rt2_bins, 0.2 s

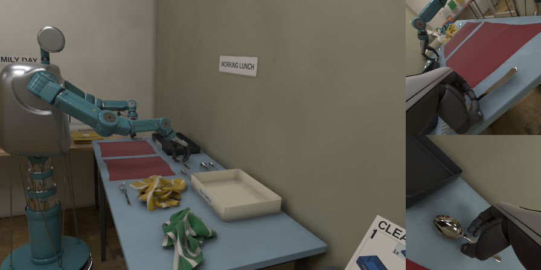R 677 -251 20, 0 1 -100, 100 -3 0, 26, tips 15 27 125, 21 67 126, 4 67 125. L 520 263 8, 0 0 -100, 0 100 0, 0, tips 18 -36 106, 19 -53 108, 7 -44 65. Base. Camera 160 -1744 551, 38 89 -24, 92 -38 5

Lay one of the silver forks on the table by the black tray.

0 128 128 128 128 128 128 186 128 128 128 128 128 128 128 128 128 128 128 135 128 128 128 254 128 128 128 128 128 128 128 128 128 128 128 128
